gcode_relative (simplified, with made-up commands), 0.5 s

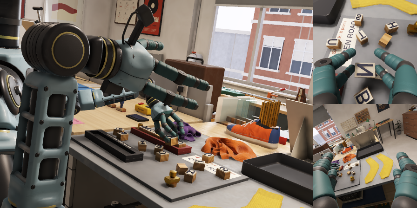R 383 -294 398, 85 51 -12, 44 -82 -37, 112, tips 19 -66 131, 19 66 131, -19 66 131, -19 -66 131. L 584 339 108, 48 -57 -67, -79 -61 -4, 32, tips 19 25 131, 19 -24 131, -19 -26 132, -19 27 132. Base. Camera 232 -885 458, 21 96 -19, 97 -19 13

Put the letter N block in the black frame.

T2 G91 G1 X-111.2 Y-17.7 Z-2.0 A1.9 B-3.0 C-6.9 S32.7
T2 M100 (middle) 0.0 1.5 0.0
T2 M100 (ring) 0.0 -3.0 -0.7
